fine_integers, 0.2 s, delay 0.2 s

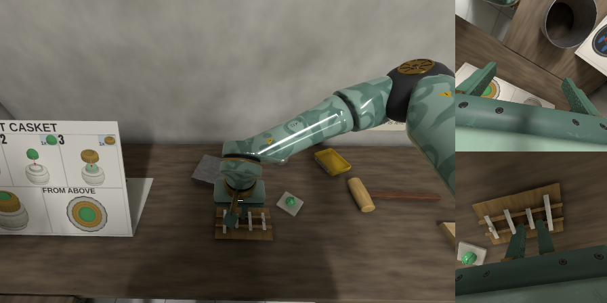R 402 -112 45, 1 0 -100, 28 96 1, 19. L 314 381 203, 1 0 -100, -5 100 0, 110. Base. Head -15 45. Camera 162 -21 532, 68 -18 -71, -26 -97 0
40213,-11209,4455,4446,31040,71,1910,31402,38061,20315,-784,31294,-2,11000,0,0,0,-2629,7862

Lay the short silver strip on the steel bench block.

40101,-11177,2761,4440,31044,70,1910,31428,38077,20295,-783,31295,-1,11000,-7,-9,-1,-2620,7863
